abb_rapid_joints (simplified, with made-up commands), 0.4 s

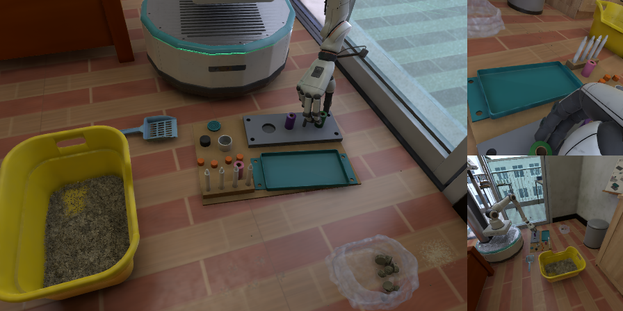R joints -52 65 103 108 -42 19, 489 331 83, 18 23 -96, 63 -77 -7, 41, tips 21 35 176, 33 98 178, 9 98 178, -14 57 90, -30 55 81. Torso joints 24. Base. Camera 1289 -137 895, -61 11 -78, 14 99 4
MoveAbsJ [-51.9,64.6,103.4,107.7,-41.8,18.7], v10, fine, tool0;
g_MoveTo 41.5;
Set_thumb [20.9,35.4,176.5];
Set_index [33.3,98.3,178.2];
Set_middle [8.9,98.1,178.0];
Set_ring [-13.8,57.4,89.6];
Set_little [-30.3,54.5,81.1];
Set_torso [23.7];
Set_base [0.0,0.0,0.0];

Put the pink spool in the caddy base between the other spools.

MoveAbsJ [-50.4,58.7,107.4,110.7,-42.4,14.5], v150, fine, tool0;
g_MoveTo 41.3;
Set_thumb [21.1,35.4,176.5];
Set_index [33.3,98.4,178.1];
Set_middle [8.8,97.4,177.7];
Set_ring [-13.8,57.4,93.7];
Set_little [-30.2,55.4,83.7];
Set_base [0.1,0.0,0.0];
